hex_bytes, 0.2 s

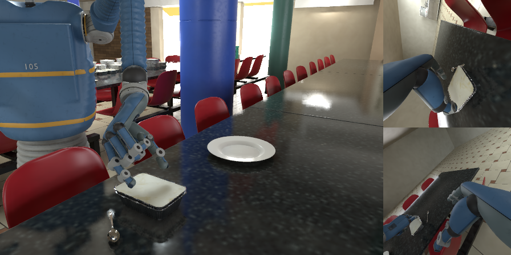R -649 212 767, 88 47 6, -3 16 -99, 154, tips 26 -17 196, 37 167 199, 7 168 200, -22 168 194. L -125 361 720, 56 73 -39, 57 1 82, 68, tips 27 -11 198, 27 -139 200, 11 -70 120, -18 -65 106. Camera 1228, 0 31 95, 100 0 0

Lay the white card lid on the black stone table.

80080080080080080000080080080080080080080080080080080080083D7F88228008008008E5800800800800800800800800800800800800
